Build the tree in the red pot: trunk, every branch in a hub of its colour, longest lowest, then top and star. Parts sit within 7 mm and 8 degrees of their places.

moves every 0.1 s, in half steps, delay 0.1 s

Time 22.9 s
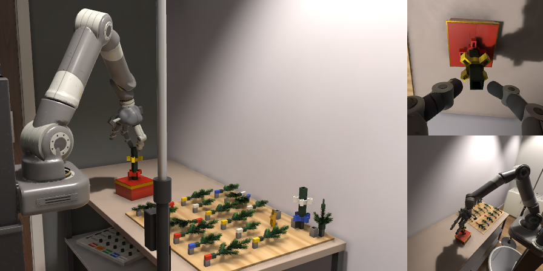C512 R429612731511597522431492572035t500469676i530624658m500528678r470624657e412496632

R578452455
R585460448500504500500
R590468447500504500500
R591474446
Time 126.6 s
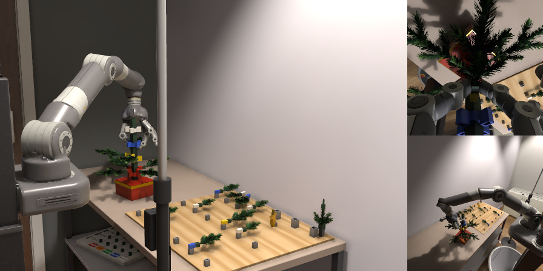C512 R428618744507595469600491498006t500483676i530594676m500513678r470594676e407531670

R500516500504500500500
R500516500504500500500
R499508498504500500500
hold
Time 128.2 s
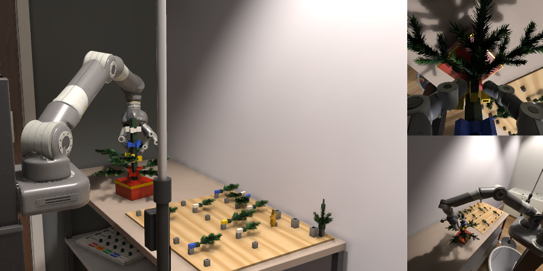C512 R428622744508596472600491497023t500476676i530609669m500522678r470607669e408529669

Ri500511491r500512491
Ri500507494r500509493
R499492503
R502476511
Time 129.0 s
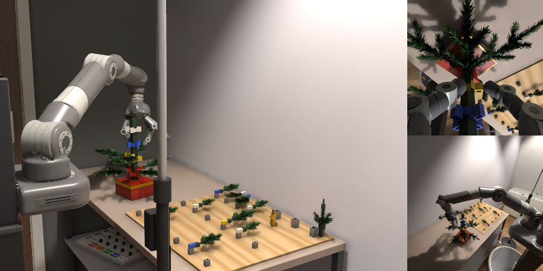C512 R431613746507596471599491494025t500474676i530624657m500523678r470625657e407531670

R588496460494526502500
R593508452494526502500
R590516447494524502500
R587522444494524502500
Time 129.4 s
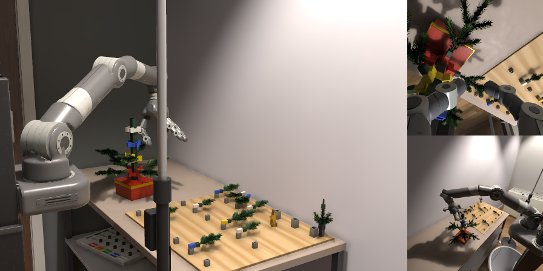C512 R451612737500594467596491475025t500474676i530624657m500523678r470625657e416533668

R585524443495526503500
R583522440495524503500
R580522436494522502500
R577524434494522502500
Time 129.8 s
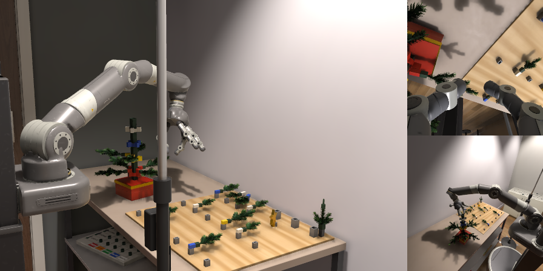C512 R470618724491593464590492458025t500474676i530624657m500523678r470624657e427536664

R575524432495522503500e553512471
R575522428497520502500
R573522425497520502500
R566522424495518503500
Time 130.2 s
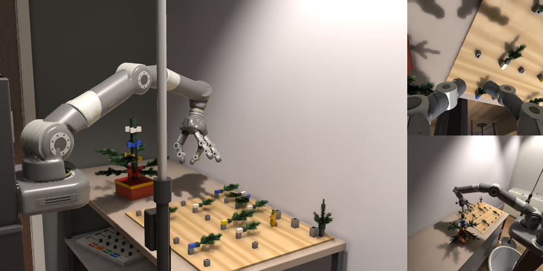C512 R486623708483591463582492443025t500474676i530624657m500523678r470624657e438538658

R563524421495516503500
R558524417495516503500
R556524414496516505500
R554524413496514505500
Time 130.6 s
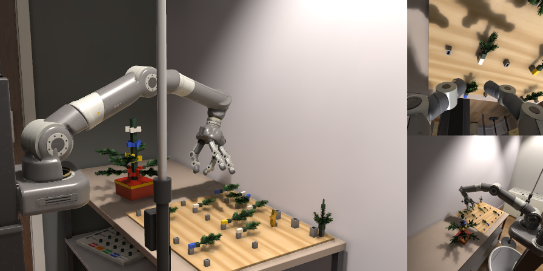C512 R500628690475589462574492433025t500474676i530624657m500523678r470624657e448540651

R550522411497514502500
R546522409497512502500
R543522408495510503500
R541526409496510505500
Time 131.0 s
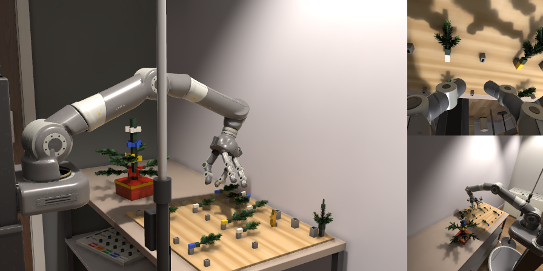C512 R511634670468587463567493426025t500474676i530625657m500523678r470624657e455541643

R539528413498510504500e537514457
R539532416497510502500
R536538422497510502500
R529546434498508504500
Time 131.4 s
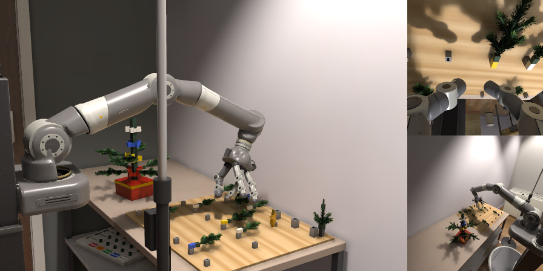C512 R520640650463585464561493421025t500474676i530625657m500523678r470624657e463544634

R523550447499506503500
R512546471
R503534491499500498500
R500516500
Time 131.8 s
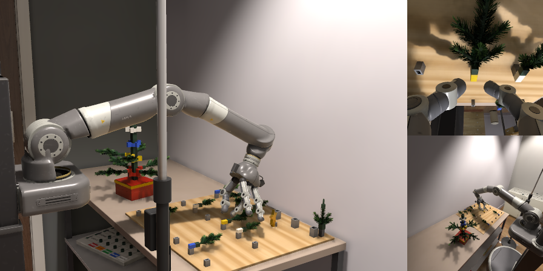C512 R524651641459584465558494419025t500474676i530625657m500523678r470624657e469552630

hold
hold
hold
R500514500499500503500
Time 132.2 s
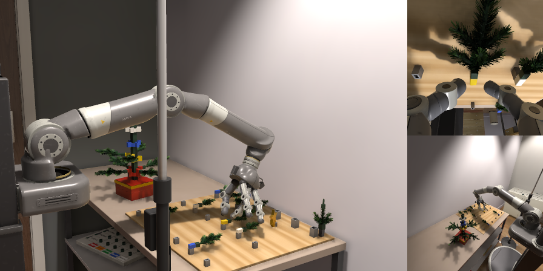C512 R524652641460584464558493419025t500474676i530625657m500523678r470624657e469553630

R500526500500500504500t500504500m500495500
R502530499t500505500
R500522500t500505500m500495500
R500512500t500505500m500494500
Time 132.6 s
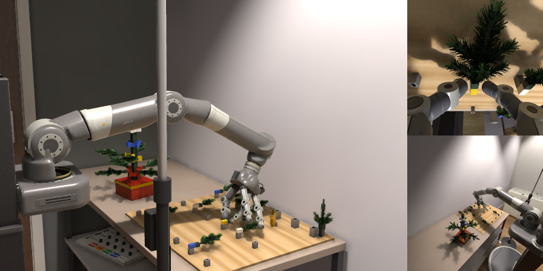C512 R524657641458584464558494419018t500478676i530625657m500519678r470624657e470558630

R500504500t500505500m500494500
Rt500505500m500494500
Rt500505500m500494500
Rt500504498i500499501m500493497
R500498500t500511495i500496504m500481491r500497503
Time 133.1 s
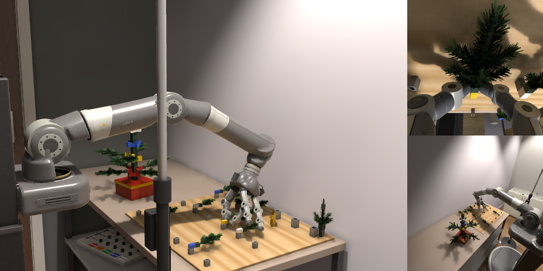C512 R524658641459584464558494419009t500482676i530625657m500514679r470624657e470559630

R500484500t500518491i500493506m500471484r500493506
R500466500t500520490i500492506m500470483r500491508
R500448500t500520491i500492506m500469484r500492506
R502440499i500492506r500492506
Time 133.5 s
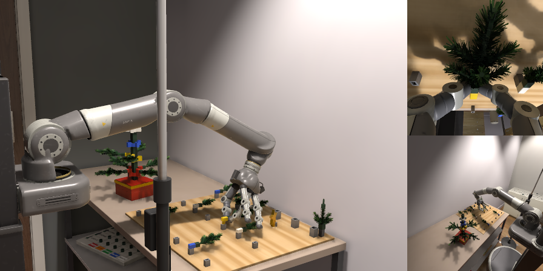C512 R524654641459584464558494419005t500484675i530618662m500513678r470619662e470556630

R503444501i500492505r500493505
R500458500i500492505m500469483
R500476500i500492505
Ri500492505r500501499
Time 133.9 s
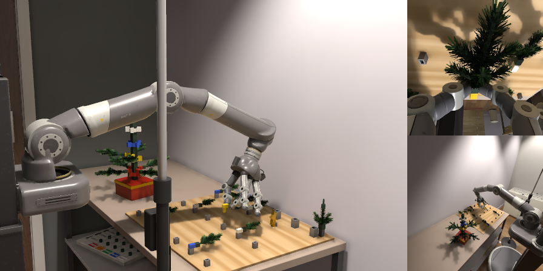C512 R524643641459584465558494419005t500484675i530609668m500513678r470607671e468549630

Ri500492505
Ri500491504
R497498502
R488494515500502500500
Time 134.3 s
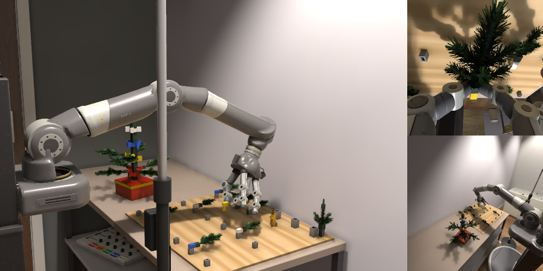C512 R524642641459584464558494419005t500484675i530599674m500513678r470603673e468549630

R475488531500506500500
R456478550500510500500
R444472565502512499500i500499501
R438468573501514497500e470456517
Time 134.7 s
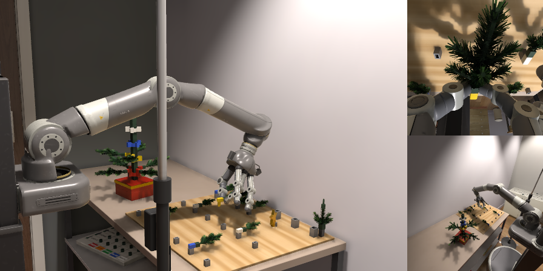C512 R518639648457584466555494416005t500484675i530595675m500513678r470603673e465545632

R434468576499516498500
R436468577500516500500
R436468577501514502500
R436470574500514500500
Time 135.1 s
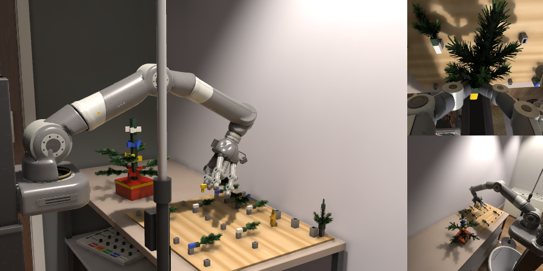C512 R504632665455585471544493411005t500484675i530594676m500513678r470603674e457536637

R436468574502514499500
R434468576502516499500
R436468574502516499500
R436470574500514500500
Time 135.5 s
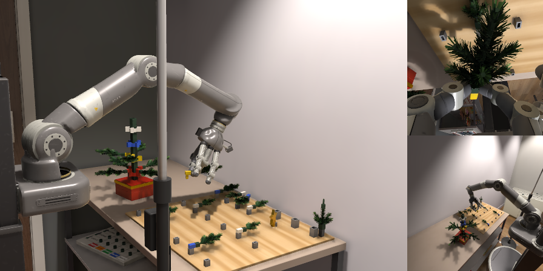C512 R489625682453585477534494406005t500484675i530594676m500513678r470603674e449529641

R436468574500514500500
R434468576502516499500
R436468574502516499500e472484516
R436470574500514500500e475490516
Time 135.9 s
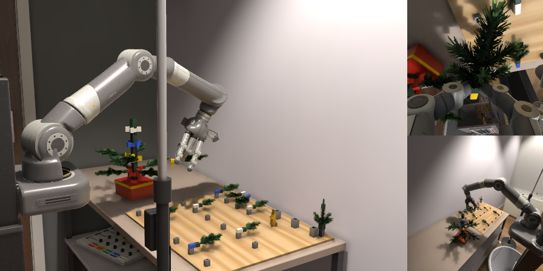C512 R474618699451586483523493403005t500484675i530594676m500513678r470603674e442525646

R436470574500514500500
R437472572502514499500
R437478569502514499500
R440488562500512500500
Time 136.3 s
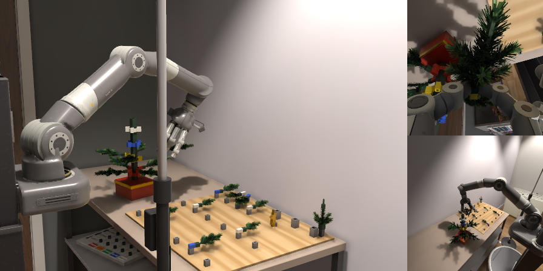C512 R460611716450586488512493401005t500484675i530594676m500513678r470603674e435523650

R440496558500510500500
R440508548502510499500
R447518536502508499500
R461526520
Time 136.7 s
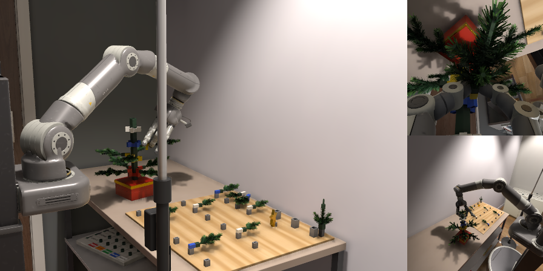C512 R446611729450586492503493400005t500484675i530594676m500513678r470603674e428523655

R474530507500502500500
R488518500
hold
hold
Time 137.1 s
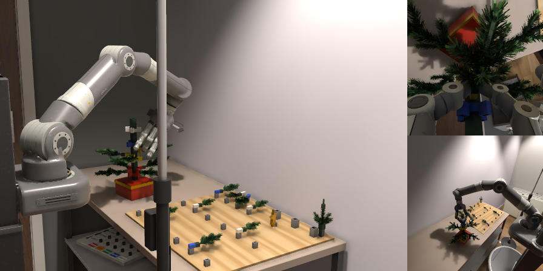C512 R440616732450586493501493400005t500484675i530594676m500513678r470603674e426523657

hold
R500504500501500497500
R500510500
R498512501
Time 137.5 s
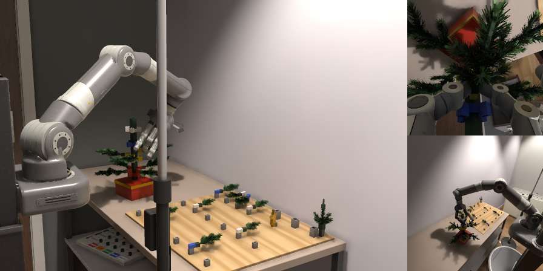C512 R440616732451587493501493400005t500484675i530594676m500513678r470603674e426523657

R500512500
R499514498501500497500
R499514498500500496500
R498514501500500496500
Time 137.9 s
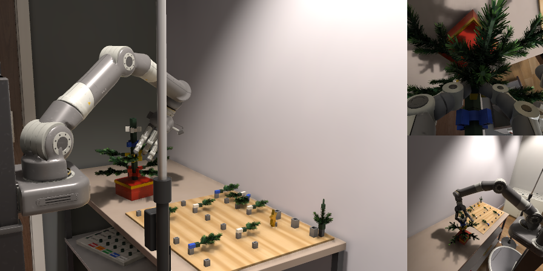C512 R440619732452587494501493400005t500484675i530594676m500513678r470603674e425523657

R498514501500500496500
R500508500
R500502500
hold
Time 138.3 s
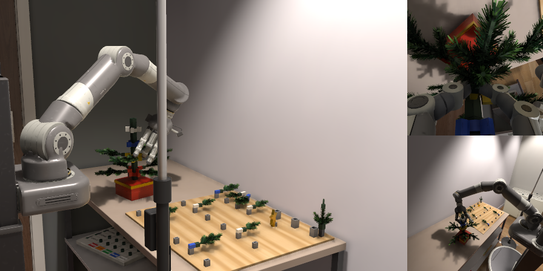C512 R439622732454589493501493400005t500484675i530594676m500513678r470603674e424523658

hold
Rt500514494m500476488r500504498
R500498500t500505498m500491497r500501499
Rt500499500m500501500r500499500
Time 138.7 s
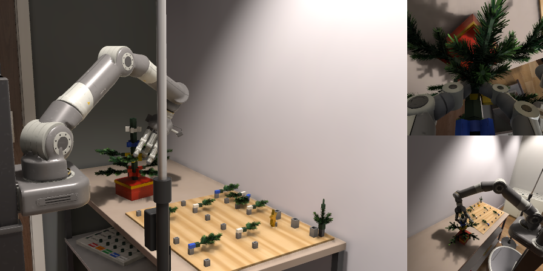C512 R440622732454589493501493400005t500484675i530594676m500513678r470604673e424523658

Rt500498500m500502500r500499501
Rt500497500m500503500r500496502
Rt500496500m500503500
Rt500491500i500515492m500509499r500511493
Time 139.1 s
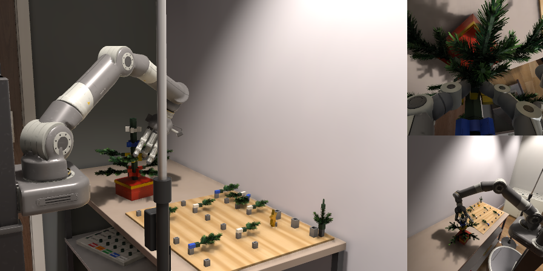C512 R440622732454589493501493400012t500481675i530594676m500516678r470601674e424523658

Rt500494500i500520489m500507499r500516490
Ri500522486m500505500r500518487
Ri500515489r500512491
Ri500511491r500509492
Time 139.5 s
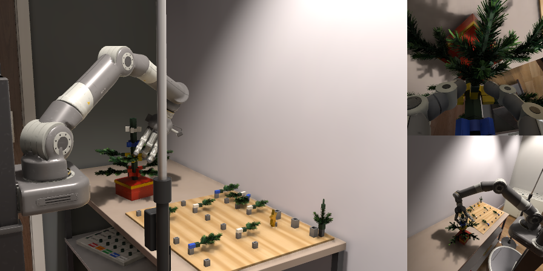C512 R439622732454589493501493400025t500475675i530615665m500523678r470615665e424523658

R503498498i500507494r500509492
R513486499r500508493
R528472499i500503498r500508493
R548456497r500505496
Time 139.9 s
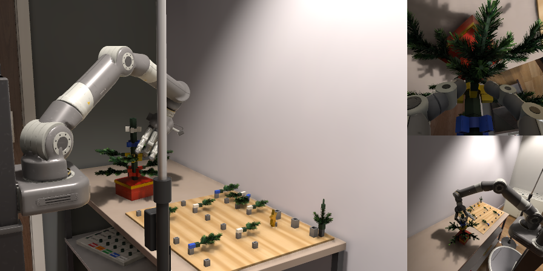C512 R442620732454589493501493400025t500475675i530623658m500523678r470622660e425523658

R566446496501498497500
R579448494500496496500
R587460491500494493500
R592486491500492488500
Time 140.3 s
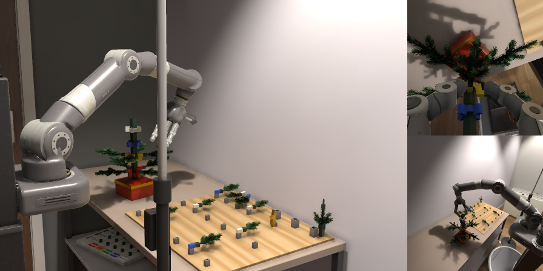C512 R457609731457590492502493400025t500475675i530625657m500523678r470625657e430526657

R593508490499490484500
R588530489501486480500
R585546488502484477500
R580552487502482477500
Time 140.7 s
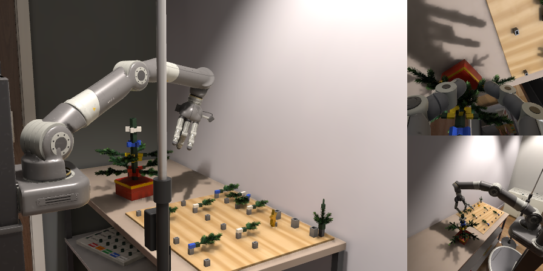C512 R478612728470595490511493401025t500475675i530625657m500523678r470625657e436536659

R578556488504478476500
R578556488505476478500
R578554488505474478500
R575552487508472478500
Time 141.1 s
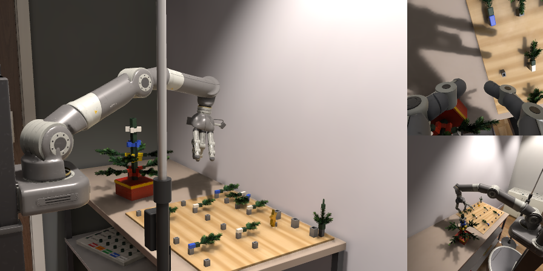C512 R496624725487599488526492404025t500475675i530625657m500523678r470625657e440542659

R569550489509472480500
R565552489509472480500
R561560492510474482500
R551566494509478485500
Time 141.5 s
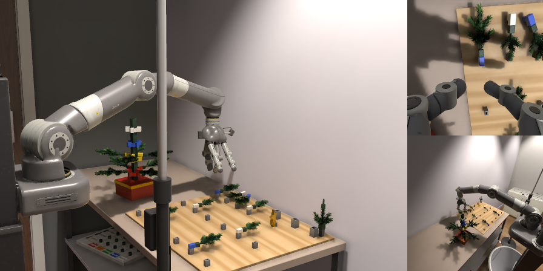C512 R512636723503600493545492411025t500475675i530625657m500523678r470625657e443544658

R539570494507484488500e520516490
R519560497505490492500
R506542501
R498520501
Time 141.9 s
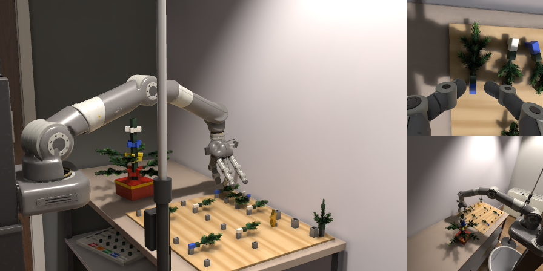C512 R519649722511599497554492416025t500475675i530625657m500523678r470625657e447548656

hold
hold
hold
R500500500
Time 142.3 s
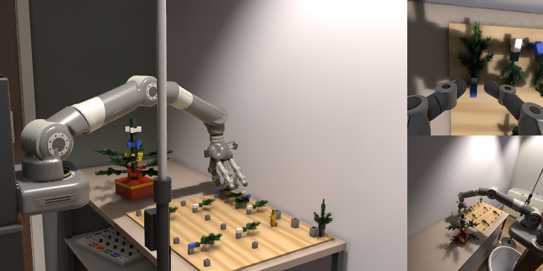C512 R519651722511599498554492416025t500475675i530625657m500523678r470625657e447548656

R500508500
R502520499499502503500
R502528499t500504500m500495500
R499530498498500501500
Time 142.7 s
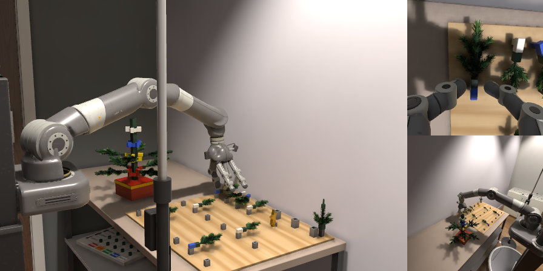C512 R519654722510599497553492416025t500475675i530625657m500523678r470625657e448550657

R499520498m500495500
R500508500t500504501m500495500
Rt500504501m500495500
Rt500504500m500495500
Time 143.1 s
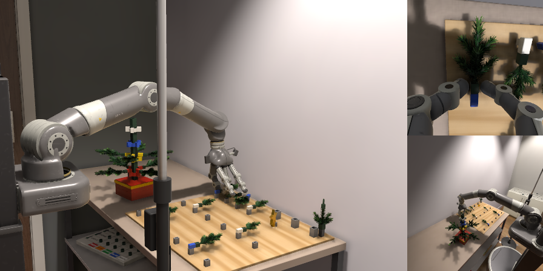C512 R519658722510599497554492416015t500479676i530625657m500517678r470625657e448553657

Rt500505500m500495500
Rt500506500m500498500
R500492500t500504498i500499501m500493497r500499501
R500476500t500511495i500495504m500481491r500495504
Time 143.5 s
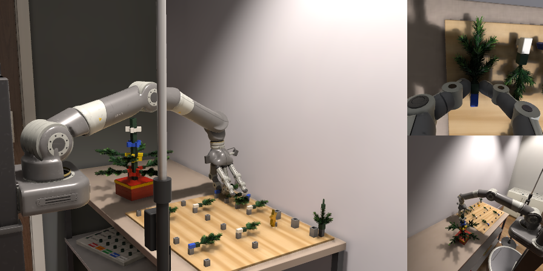C512 R519657722510599497554492416009t500483677i530625657m500515679r470625657e448553657

R500458500t500518491i500493506m500470484r500493506
R500442500t500519490i500493506m500469483r500493506
R502440499t500520491i500492506r500492506
R502448499i500492506r500492506
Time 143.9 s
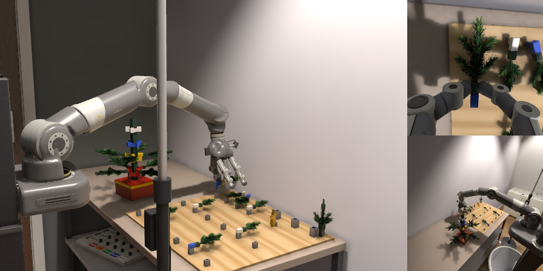C512 R519647722510599497554492416005t500484675i530618663m500513678r470618663e447549657

R500466500i500492506m500469484r500492506
Ri500492505r500492505
Ri500492505r500492505
hold
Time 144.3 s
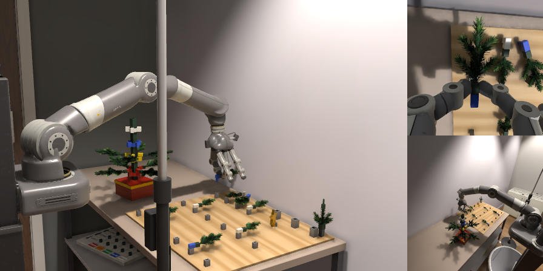C512 R519641722510599497554492416005t500484675i530608670m500513678r470608670e446545656

Ri500493504r500494503
R500488500
R500470500r500495502
R488448503i500497501r500495502
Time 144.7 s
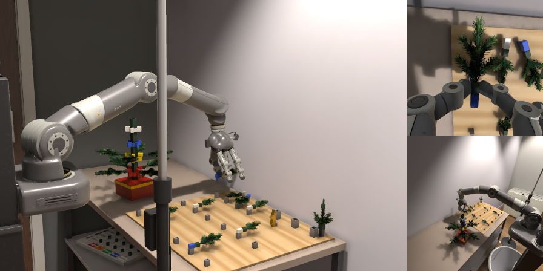C512 R519640722510599497554492416005t500484675i530601674m500513678r470601674e446545656

R465430508500498500500r500495502
R444424517502496499500i500498501r500496502
R429430522502496499500i500496501
R420438523499496498500
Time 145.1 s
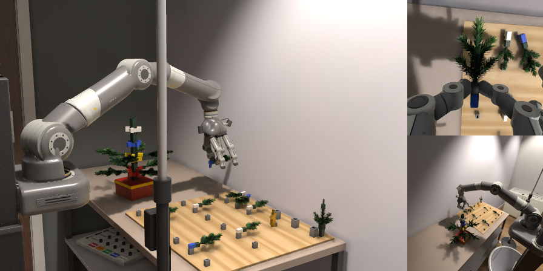C512 R510625724511599498555493417005t500484675i530598675m500513678r470596676e440534654

R415446524499494498500
R412450526500494500500
R412454526500494500500
R410456527500494500500e457462492
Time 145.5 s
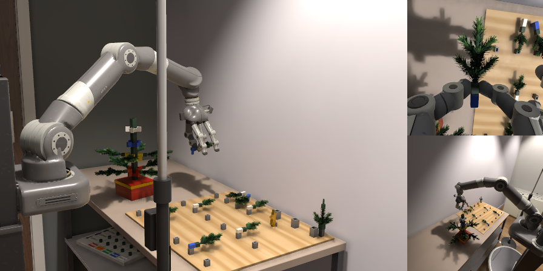C512 R491613730512599499559492419005t500484675i530594676m500513678r470595676e428521653

R409456525500494500500
R409456525500496500500
R410456527500496500500
R412460526500494500500
